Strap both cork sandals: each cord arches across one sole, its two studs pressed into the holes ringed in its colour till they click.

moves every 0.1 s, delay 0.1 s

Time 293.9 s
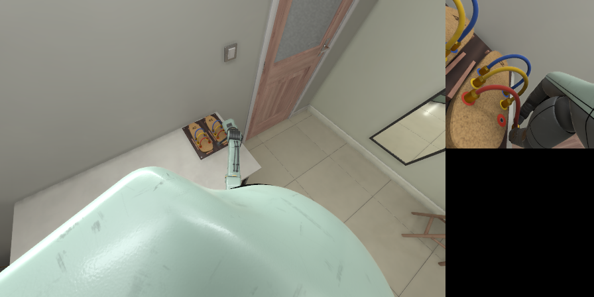C560 R512714408520593530468477592000t519542648i521570650m508553577r486551568e510660279 E543560

R502490501497509514500
R502489501495512518500
R500489500495514521500
R499489500495514521500
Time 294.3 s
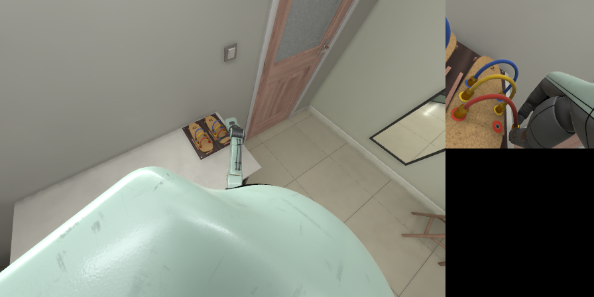C560 R511711408504597524485477596000t519542648i521570650m508554576r486551568e511659281 E543560

R498492499494514521500
R497495499494514522500
R496499498494513521500
R497502498494512519500
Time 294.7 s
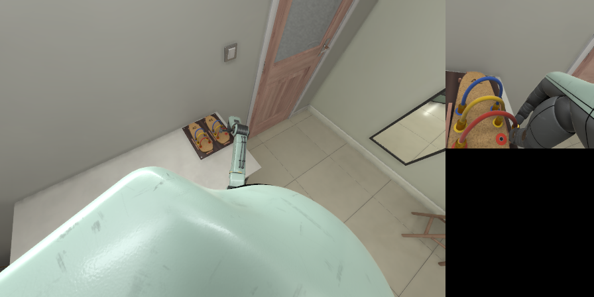C560 R509707408476595518513485598000t519542648i521570650m508554576r486551568e513659282 E543560

R498505498495511516500
R498507499497508512500
R499506499498505508500
R500502500
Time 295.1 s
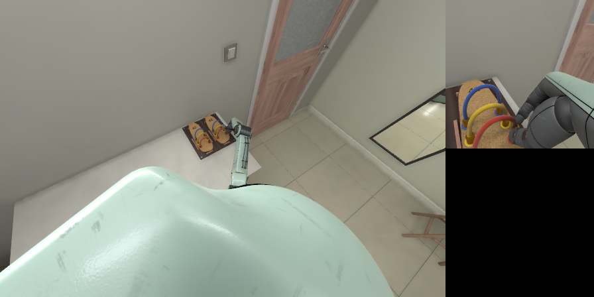C560 R507709407456588516531498595000t519542648i521570650m508554576r486551568e514659283 E543560

hold
hold
R500501500498500499500
R500502499496500498500
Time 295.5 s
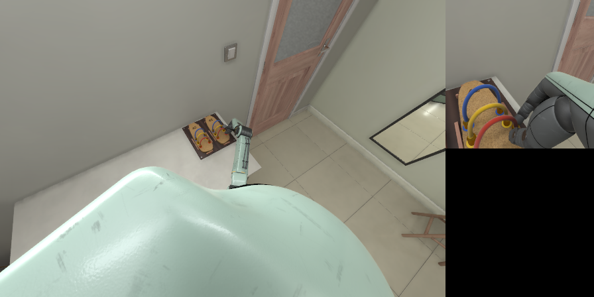C560 R507710407453587517533500594000t519542648i521570650m508554576r486551568e514658283 E543560

R500503500497500499500t504520493m500500499r500501499
R500505500
R500505499
R500505499
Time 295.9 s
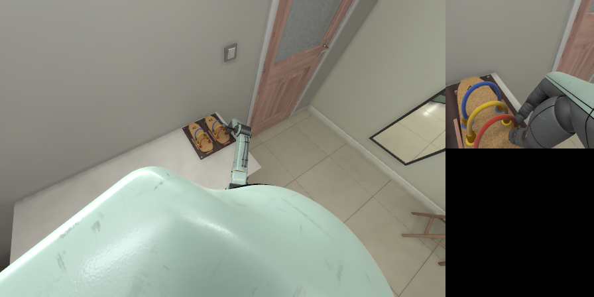C560 R507711407455588513533503594000t519542648i521570650m508554576r486552567e514658284 E543560

R500505499
R500505500
R500505500
hold
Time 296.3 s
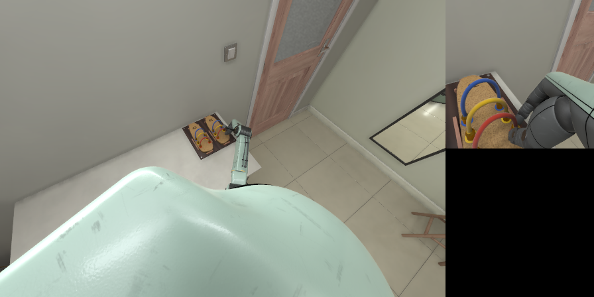C560 R507713407455588513533503594000t520542649i521570650m508554575r486552567e514658285 E543560

hold
R499506500t503524492i504479492
R499510500t504529489i505474489
R499512499t504530488i505473488
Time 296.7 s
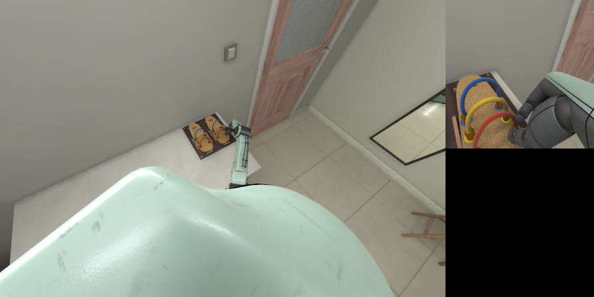C560 R507713407455588514533503594000t520542649i522570650m508554575r486552567e514658285 E543560

R499513499i505472488
hold
R499511499t502529488
hold
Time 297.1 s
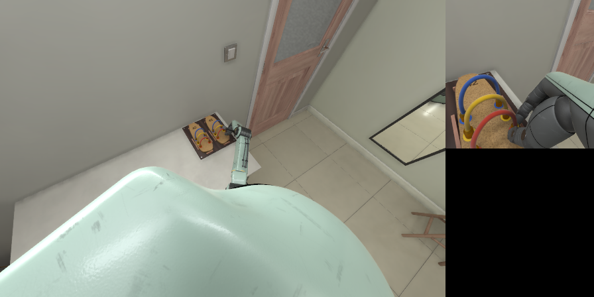C560 R507715408454588514533502594000t522543649i523570650m508554575r486552567e514658286 E543560

hold
R499505500t501523492i502479492
R500501500t500508498i500493498
R500501500t500499500i501500500
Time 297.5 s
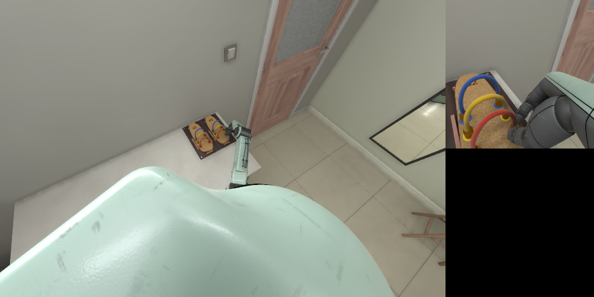C560 R507714408454588514533502594000t522543649i523570650m508554575r486552567e514658285 E543560

R502500500i501500500
R512494498t501500500i500501500
R521486495t500500499
R514475487501500498500t500497500i499503500m500499502r500499502
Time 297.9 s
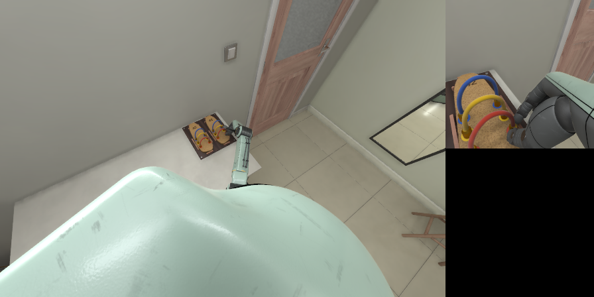C560 R510713406455588513533503594003t522541649i523571650m508554575r486552567e515658284 E543560

R500466478502499497500t499497500i499504500m500499507r500498506
R491461474504498496500t498497500i498503500m500498509r500497508
R488460473505497494500t498495500i498505500m500499509r500498508
R487464475505497493500t499492500i498508500r500499506
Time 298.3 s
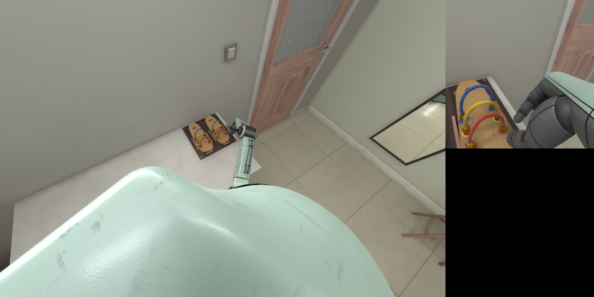C560 R512700398458589516532498595006t521538649i522574650m508552582r486549573e514661275 E543560

R489470480505497494500t499490500i498510500r500500504
R493480486504498496500t500489500i499511500m499501503
R496491494t500489500i499511500
Rt500489500i500511500
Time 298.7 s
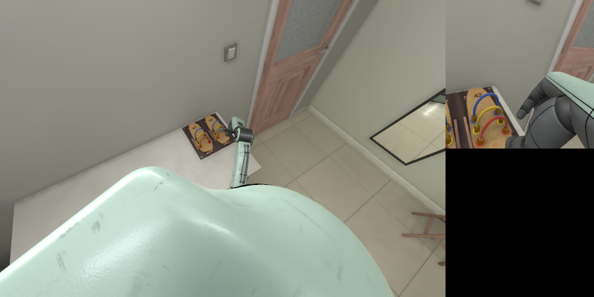C560 R508687390466591522528487595022t519527649i520585650m508552588r486548579e511664266 E543560

Rt500489500i500511500
R500500500t500491500
hold
hold
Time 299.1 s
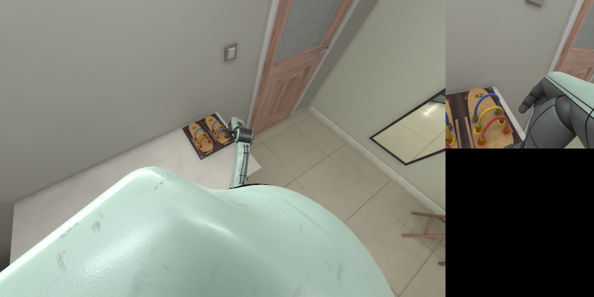C560 R507686389466591522528488595043t519514649i520599650m507553589r486548579e511664265 E543560

hold
hold
hold
hold
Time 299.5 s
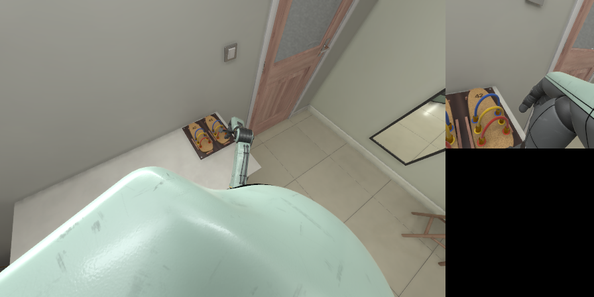C560 R507686389466591522528488595045t519512649i520600650m507553589r486548579e511664265 E543560

hold
hold
hold
hold
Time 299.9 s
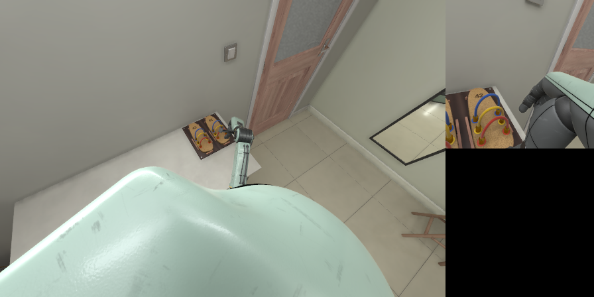C560 R507686389466591522528488595045t519512649i520600650m507553589r486548579e511664265 E543560

done
